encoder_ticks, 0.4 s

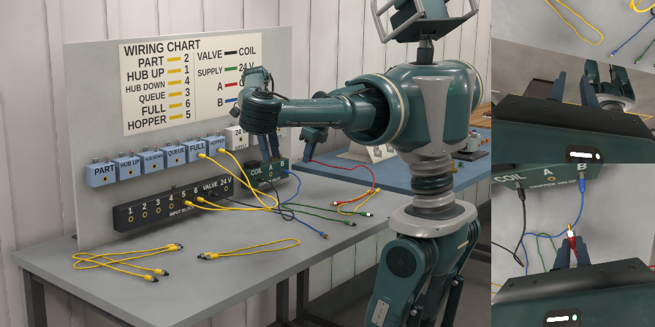R joints 88 36 -101 97 -106 70 -122, 522 -140 142, 26 3 -97, 13 -99 0, 13. L joints 106 75 -95 125 -68 106 -128, 296 309 279, -27 0 -96, 0 -100 0, 28. Torso joints 492. Base. Camera -848 1623 723, 66 -70 -26, -73 -68 -1
3050,2459,900,3157,839,2843,656,13,3251,2906,973,3468,1270,3256,594,28,492,0,0,2048

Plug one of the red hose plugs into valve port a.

2977,2288,896,2903,815,2791,660,0,3250,2907,973,3468,1271,3255,594,28,492,0,0,2048
